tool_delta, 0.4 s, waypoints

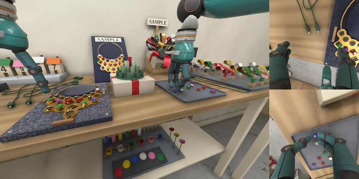R 160 124 342, 0 100 1, -5 -1 100, 17, tips 0 -18 145, 12 16 147, -12 16 147. L -314 78 221, -25 97 -7, 92 26 29, 126, tips 0 75 146, 12 -74 147, -12 -74 147. Base. Head -16 23. Camera 1011, 0 38 92, 100 0 0

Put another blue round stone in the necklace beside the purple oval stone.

R502499517500500500505t500497500i500503500m500503500 L500500500t500500500 B500500500
